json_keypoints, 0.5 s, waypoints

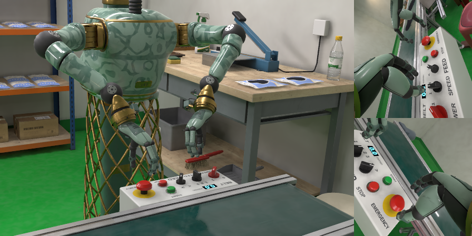R 489 -181 815, 5 2 -100, 96 29 6, 58, tips 13 4 105, 18 74 105, 3 74 105. L 473 -9 823, 25 2 -97, -52 85 -12, 24, tips 12 -21 105, 18 -57 105, 4 -58 105. Camera 1409 -649 1236, -82 50 -27, 51 86 4
{"right": {"points": [483.1, -182.7, 934.3, 452.3, -191.7, 812.4, 526.6, -169.5, 816.7], "thumb": [12.8, 4.2, 104.7], "index": [17.7, 74.4, 105.5], "middle": [3.4, 74.5, 105.1]}, "left": {"points": [443.0, -11.5, 939.3, 461.4, 9.2, 820.6, 483.9, -27.9, 825.6], "thumb": [12.3, -21.0, 104.5], "index": [17.7, -57.2, 105.1], "middle": [3.6, -57.5, 105.0]}}

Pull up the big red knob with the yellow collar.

{"right": {"points": [487.2, -179.5, 892.3, 458.7, -189.7, 769.9, 531.6, -163.2, 775.4], "thumb": [12.9, 4.0, 104.7], "index": [17.7, 74.2, 105.7], "middle": [3.5, 74.6, 105.1]}, "left": {"points": [440.1, -10.1, 902.5, 468.2, 9.8, 785.5, 482.5, -31.3, 790.1], "thumb": [12.3, -21.0, 104.0], "index": [17.7, -57.4, 104.8], "middle": [3.6, -57.6, 105.0]}}
